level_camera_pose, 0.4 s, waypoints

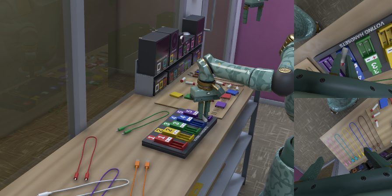R 575 445 2094, 0 100 0, -76 0 -65, 110. L 252 688 1417, 1 100 1, -95 1 -32, 13. Base. Camera 1555, 2 40 92, 100 -4 0
R644611774500600500424500435110 L563672604501600501405501468013 B500500500

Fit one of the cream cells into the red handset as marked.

L543672574501600500434500425008
